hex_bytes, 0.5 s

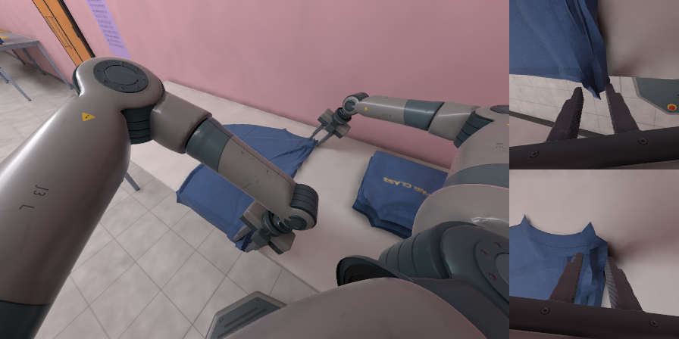R 301 514 698, -28 90 34, 74 43 -51, 36. L -34 515 196, -46 89 8, 74 43 -52, 36. Base. Head -24 46. Camera 1343, 0 72 69, 100 0 0

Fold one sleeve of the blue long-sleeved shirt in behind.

8517B65997AB7F97F97DF7AE7575BE75181581B84A800800800800800
